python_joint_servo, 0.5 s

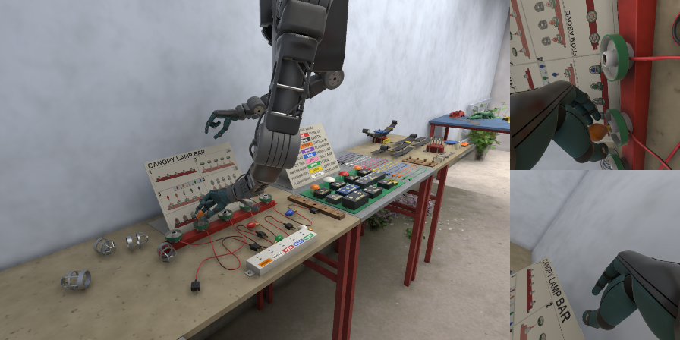R joints -60 23 7 135 -4 -2 22, 318 -272 327, 57 10 -81, 80 15 58, 16, tips 15 25 125, 15 69 126, 7 44 74, -10 40 66. L joints 13 15 -89 72 -63 -56 40, 348 -1 81, 77 36 -52, -40 92 4, 38, tips 15 -21 124, 23 -73 125, 7 -73 125, -10 -40 66. Torso joints 670. Base. Camera 189 993 588, -4 -95 -32, -100 5 -2
right.servo_j([-1.039, 0.394, 0.128, 2.348, -0.063, -0.043, 0.378])
right.gripper.move(0.016)
right.move_thumb(0.015, 0.025, 0.125)
right.move_index(0.015, 0.069, 0.126)
right.move_middle(0.007, 0.044, 0.074)
right.move_ring(-0.010, 0.040, 0.066)
left.servo_j([0.220, 0.269, -1.555, 1.265, -1.106, -0.969, 0.706])
left.gripper.move(0.038)
left.move_thumb(0.015, -0.021, 0.124)
left.move_index(0.023, -0.073, 0.125)
left.move_middle(0.007, -0.073, 0.125)
left.move_ring(-0.010, -0.040, 0.066)
torso.move(0.670)
base.move(0.000, 0.000, 0.000)

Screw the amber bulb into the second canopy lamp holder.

right.servo_j([-1.038, 0.393, 0.127, 2.347, -0.063, -0.042, 0.378])
right.move_thumb(0.015, 0.024, 0.124)
right.move_index(0.015, 0.068, 0.125)
left.servo_j([0.133, 0.022, -1.179, 1.212, -0.668, -1.266, 0.703])
